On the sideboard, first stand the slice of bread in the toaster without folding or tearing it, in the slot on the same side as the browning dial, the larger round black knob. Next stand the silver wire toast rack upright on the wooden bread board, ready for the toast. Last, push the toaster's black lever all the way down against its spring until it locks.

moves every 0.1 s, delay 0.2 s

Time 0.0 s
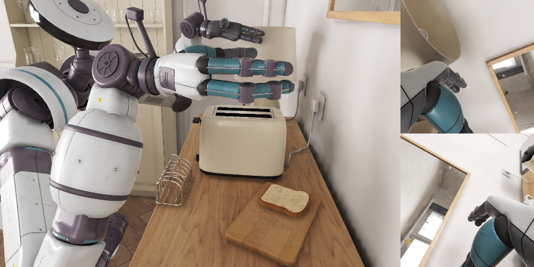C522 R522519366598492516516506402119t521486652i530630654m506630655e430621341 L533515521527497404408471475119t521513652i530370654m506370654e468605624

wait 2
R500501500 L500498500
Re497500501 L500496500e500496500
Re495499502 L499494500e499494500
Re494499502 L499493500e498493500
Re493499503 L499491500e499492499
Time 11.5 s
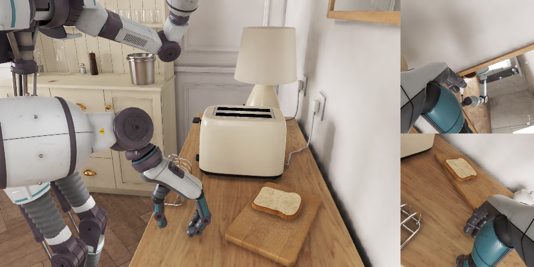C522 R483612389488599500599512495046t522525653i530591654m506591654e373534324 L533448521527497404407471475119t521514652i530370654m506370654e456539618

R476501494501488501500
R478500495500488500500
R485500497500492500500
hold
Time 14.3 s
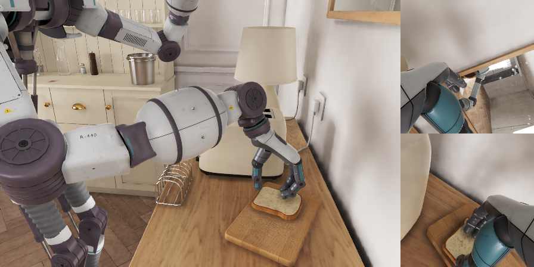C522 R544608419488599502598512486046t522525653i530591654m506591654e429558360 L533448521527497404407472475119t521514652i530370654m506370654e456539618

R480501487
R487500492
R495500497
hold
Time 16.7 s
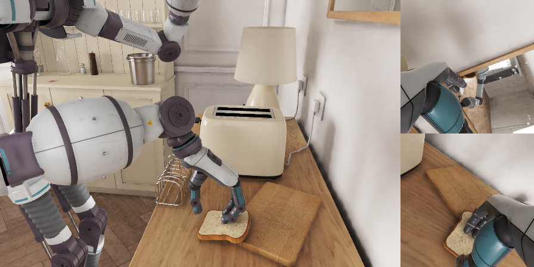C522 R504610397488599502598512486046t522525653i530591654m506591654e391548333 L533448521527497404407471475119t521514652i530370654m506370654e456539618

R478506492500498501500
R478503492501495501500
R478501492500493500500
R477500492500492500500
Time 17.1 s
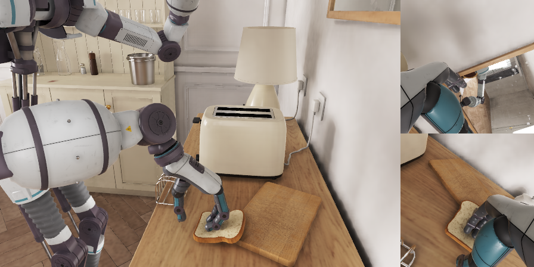C522 R494612394488599501599512488046t522525653i530591654m506591654e382544329 L533448521527497404407471475119t521514652i530370654m506370654e456539618

R476501493500492501500
R477500493501492501500
R477500493501491500500
R477500494500491500500
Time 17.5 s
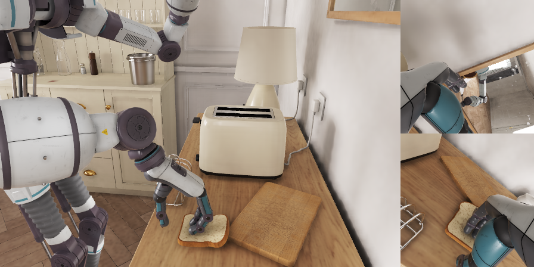C522 R484612391488599500599512500046t522525653i530591654m506591654e374535324 L533448521527497404407471475119t521514652i530370654m506370654e456539618

R476501495500492501500i500500501
R476501496501492501500
R477500496501492501500
R485500498500495500500
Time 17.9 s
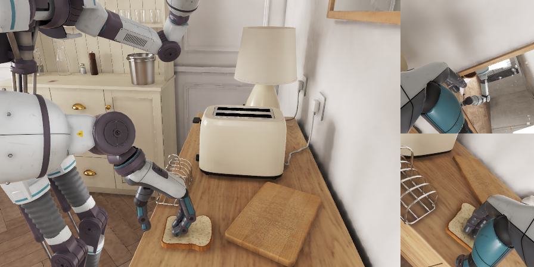C522 R474612388488599498599512512047t522525653i530592655m506591654e366525320 L533448521527497404407471475119t521514652i530370654m506370654e456539618

hold
Ri501499499
hold
R500499499
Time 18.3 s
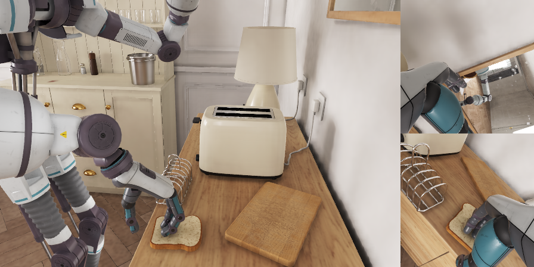C522 R469612387489599498598511518046t522525653i530592655m506591654e362518319 L533448521527497404407471475119t521514652i530370654m506370654e456539618

R502494500
R506489501
R517491503i499500500
R526497505e518519505
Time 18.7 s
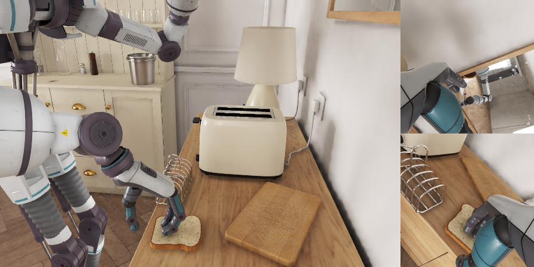C522 R470611387488599498598512518046t522525653i531591654m506591654e362518319 L533448521527497404407471475119t521514652i530370654m506370654e456539618

R521505504
R510508502
R496509501
R488505502
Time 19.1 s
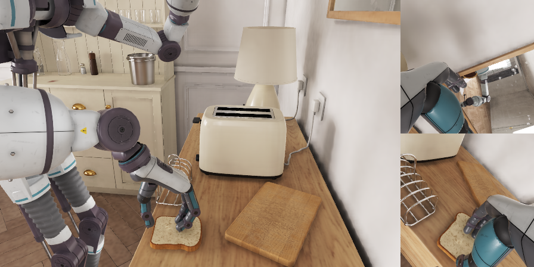C522 R478610389488599498598512518046t522525653i530591654m506591654e367524320 L534448521527497404407471475119t521514652i530370654m506370654e456538618

R483502502
R480501503
R479501502
R481501502
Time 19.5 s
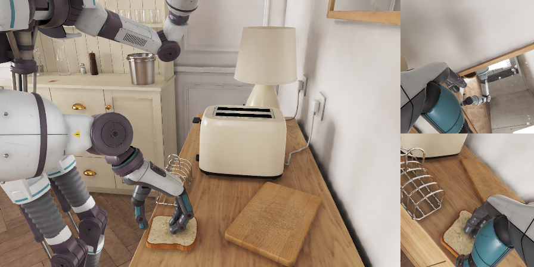C522 R473612390489599498598512518046t522525653i530591654m506591654e366523320 L533448521527497404407472475119t521514652i530370654m506370654e456539618

R488500501
hold
hold
R500501500
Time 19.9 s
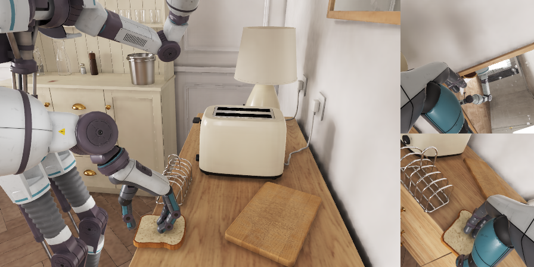C522 R466612390489599498598511518046t522525653i530591654m506591654e362518319 L533448521527497404407471475119t521514652i530370654m506370654e456539618

R499501500
R492500501
R486499501
R486497501501500494500
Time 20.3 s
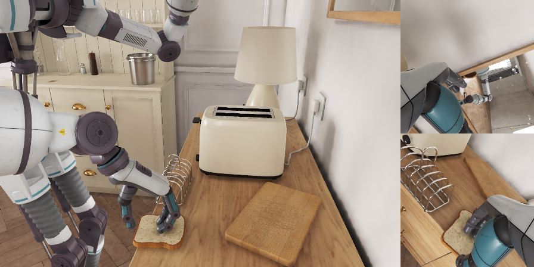C522 R466612390488599498598512518046t522525653i530591654m506591654e362518319 L533449521527497404407471475119t521514652i530370654m506370654e456539618

R490495500502501488500
R490497500502502486500
R489502501502503487500
R489505502502504487500
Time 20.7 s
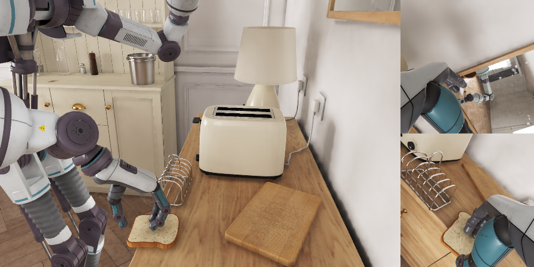C522 R461611391499600500599501517046t522525653i530591654m506591654e357510318 L533448521527497404407471475119t521514652i530370654m506370654e456539618

R490505501501504486500
R490504501501503486500
R490505502501503486500
R491505502501504485500
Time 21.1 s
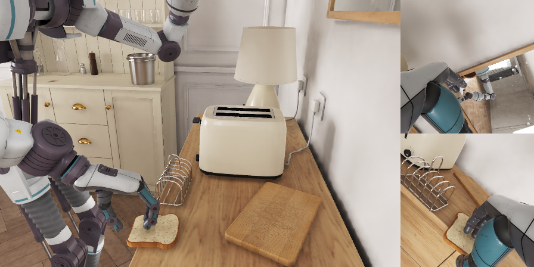C522 R457612392519598501598481512046t522525653i530591654m506591654e353504317 L533448521527497404407471475119t521514652i530370654m506370654e456539618

R492506502501504484500
R494506502501504482500
R496507502501504481500
R498507501501504481500
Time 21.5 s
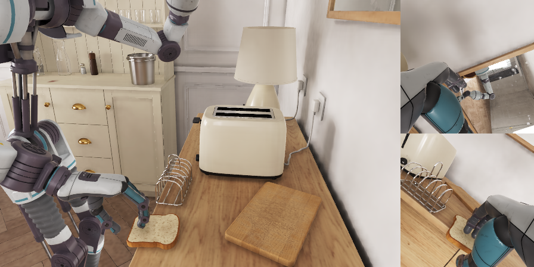C522 R454614392539592502592461506046t522525653i530591654m506591654e352505317 L533448521527497404407471475119t521514652i530370654m506370654e456539618

R499508501500505481500
R501508502499505481500
R502508502499504481500
R503507501499504481500e497540511
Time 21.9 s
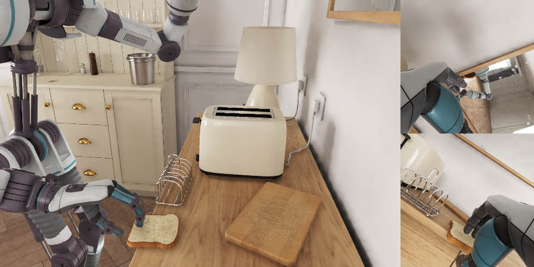C522 R454616393563578500578437500046t522525653i530591654m506591654e349517319 L533448521527497404407471475119t521514652i530370654m506370654e456539618

R504506500499505481500
R506506500499505481500
R508505500498505481500
R509505500498505482500
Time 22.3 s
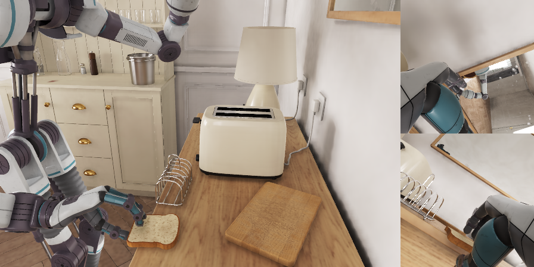C522 R456618393581558495558419496046t522525653i530591654m506591654e348533324 L533449521527497404407471475119t521514652i530370654m506370654e456539618

R508504500498504483500
R505503499499503489500
hold
hold
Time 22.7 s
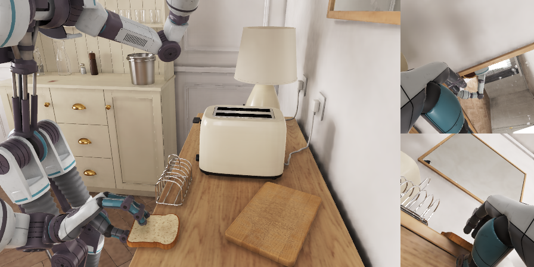C522 R460618393593536489535407496046t522525653i530591654m506591654e347550331 L533448521527497404407471475119t521514652i530370654m506370654e456539618

hold
Rt500502500i500499500m500498500
Rt500505500i500495500m500495500
Rt500508500i500492500m500492500
Rt500510500i500490500m500490500
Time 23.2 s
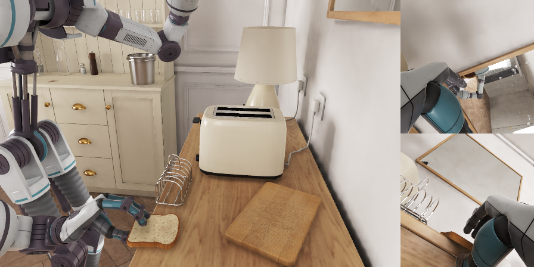C522 R460619393593535488534406495044t522526653i530590654m506590654e347552332 L533448521527497404407471475119t521514652i530370654m506370654e456539618

Rt500511500i500490500m500489500
Rt500511500i500489500m500489500
Rt500509500i500495500m500495500
Rt500503500i500495500m500495500
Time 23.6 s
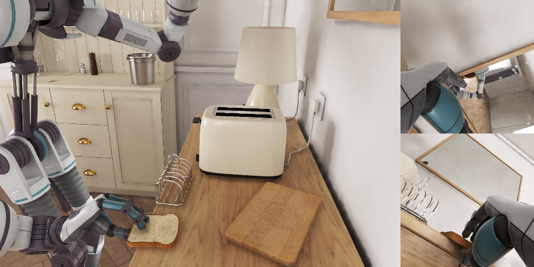C522 R460619393593535488534406495020t522538653i530578655m506578655e347552332 L533448521527497404407471475119t521514652i530370654m506370654e456539618

Ri500499500m500499500
Rt500501499i500497499m500498499
Rm500498499
hold
Ri500499500
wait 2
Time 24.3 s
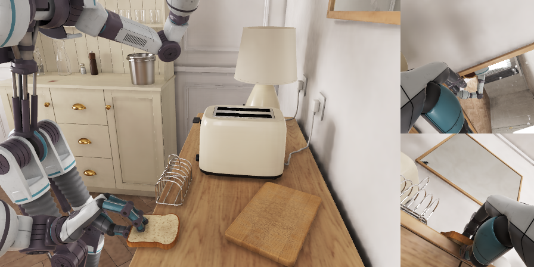C522 R460619393593535488534406495008t522543653i530572654m506572654e347552332 L533448521527497404407471475119t521514652i530370654m506370654e456539618

R504491497501499507500
R507482495501497515500
R509476493501496518500
R508478493501496518500
R509478493501496518500
